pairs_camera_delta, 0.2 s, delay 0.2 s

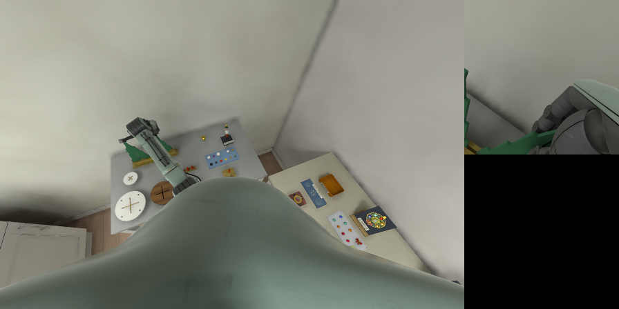R -448 -90 890, -1 49 87, -37 -81 45, 0, tips 20 45 148, 31 63 150, 9 63 150, -13 50 69. Base. Camera 1728, 0 -49 -87

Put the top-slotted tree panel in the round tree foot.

position x=+12 y=+13 z=-29 rotation rx=+0.3 ry=-7.4 rz=-8.2 thumb thumb_x=+2 thumb_y=+16 thumb_z=-6 index index_x=-3 index_y=-10 index_z=-4 middle middle_x=-1 middle_y=-10 middle_z=-5 ring ring_x=+0 ring_y=+1 ring_z=-2 | base forward=+0 left=+0 turn_left=+0.0
